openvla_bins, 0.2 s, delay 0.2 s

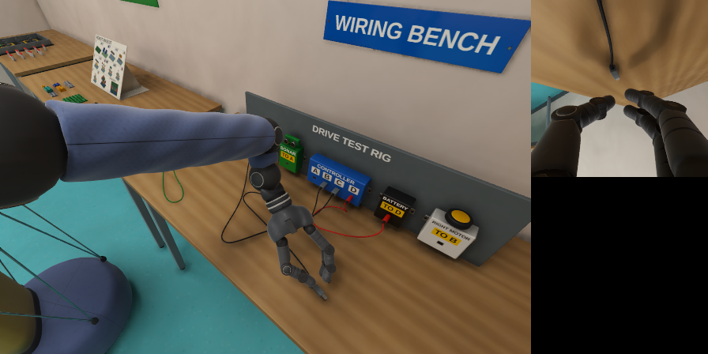R 120 231 587, 46 89 -2, 89 -46 1, 14, tips 0 -19 177, 15 18 178, -15 18 178. Base. Camera 648, -1 -74 -67

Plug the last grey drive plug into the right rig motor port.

128 128 128 128 128 128 25 128 128 128 128 128 128 128 128 128 128 128 128
